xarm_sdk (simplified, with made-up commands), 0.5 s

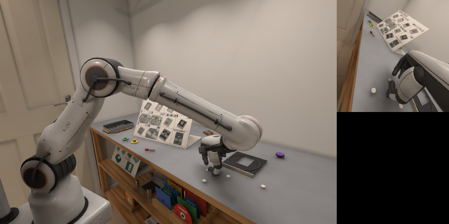R 470 -385 19, 16 16 -97, 71 67 23, 8, tips 24 45 155, 25 88 157, 8 61 105, -14 57 94, -30 56 84. Base. Camera -138 -609 419, 81 54 -23, 54 -84 -7
arm.set_servo_cartesian([469.8, -385.3, 18.7, 166.9, 0.0, 133.4])
arm.set_gripper_position(50)
arm.move_thumb(24.2, 45.3, 155.1)
arm.move_index(25.4, 88.3, 157.3)
arm.move_middle(7.7, 61.1, 105.3)
arm.move_ring(-13.8, 56.8, 94.0)
arm.move_little(-30.3, 55.6, 84.5)
base.move(0.0, 0.0, 0.0)

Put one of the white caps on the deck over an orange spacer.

arm.set_servo_cartesian([471.2, -381.0, 5.3, 166.9, 0.0, 133.4])
arm.move_thumb(24.1, 45.1, 155.3)
arm.move_index(25.2, 88.1, 157.1)
arm.move_middle(8.4, 61.5, 105.8)
arm.move_ring(-13.8, 57.3, 94.0)
arm.move_little(-29.9, 55.5, 84.8)
base.move(0.1, 0.1, 0.0)
